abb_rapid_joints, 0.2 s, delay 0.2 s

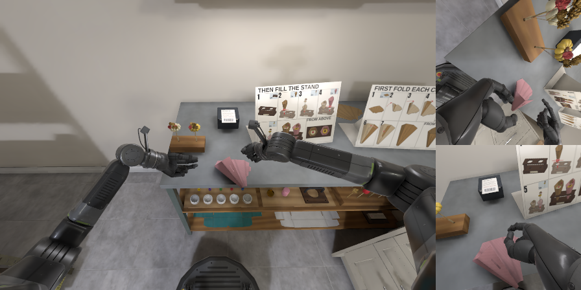R joints 62 45 -81 108 44 -59 113, 485 -97 98, 1 62 -78, 84 -43 -33, 0, tips 33 78 94, 29 109 121, 5 40 64, -10 38 58, -22 38 55. L joints 21 33 -23 103 74 -71 113, 452 89 124, 9 -99 -9, -27 -11 96, 29, tips 15 -24 124, 24 -65 125, 6 -70 125, -9 -40 66, -21 -39 59. Torso joints 387. Base. Head 0 47. Camera 71 0 628, 68 0 -73, 0 -100 0
T_ROB_R: MoveAbsJ [62.1,45.1,-80.6,108.1,44.3,-59.5,113.2], vmax, fine, tool0;
T_ROB_R: g_MoveTo 0.0;
T_ROB_R: Set_thumb [33.1,77.9,94.5];
T_ROB_R: Set_index [28.6,109.5,121.2];
T_ROB_R: Set_middle [5.1,40.4,64.1];
T_ROB_R: Set_ring [-9.9,37.8,58.4];
T_ROB_R: Set_little [-21.7,37.7,54.7];
T_ROB_L: MoveAbsJ [20.7,32.7,-23.0,102.8,73.8,-71.2,113.3], vmax, fine, tool0;
T_ROB_L: g_MoveTo 28.9;
T_ROB_L: Set_thumb [15.0,-23.6,124.1];
T_ROB_L: Set_index [24.0,-65.2,125.1];
T_ROB_L: Set_middle [6.0,-69.9,125.0];
T_ROB_L: Set_ring [-9.4,-39.7,65.6];
T_ROB_L: Set_little [-21.4,-38.6,59.4];
Set_torso [386.6];
Set_base [0.0,0.0,0.0];
Set_head [-0.2,47.2];

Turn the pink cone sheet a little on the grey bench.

T_ROB_R: MoveAbsJ [51.0,48.4,-75.5,108.5,37.4,-47.8,127.4], vmax, fine, tool0;
T_ROB_R: Set_thumb [33.1,77.8,94.5];
T_ROB_R: Set_index [28.6,109.5,121.1];
T_ROB_R: Set_middle [5.1,40.4,63.4];
T_ROB_R: Set_ring [-9.9,37.9,58.3];
T_ROB_R: Set_little [-21.4,37.7,54.5];
T_ROB_L: MoveAbsJ [34.5,30.3,-31.3,94.1,72.6,-81.9,104.2], vmax, fine, tool0;
T_ROB_L: g_MoveTo 17.2;
T_ROB_L: Set_thumb [15.0,-29.9,124.2];
T_ROB_L: Set_index [24.0,-58.7,125.1];
T_ROB_L: Set_middle [6.0,-63.5,125.1];
T_ROB_L: Set_ring [-9.5,-40.0,64.9];
T_ROB_L: Set_little [-20.9,-38.8,58.7];
Set_base [0.0,0.1,0.0];
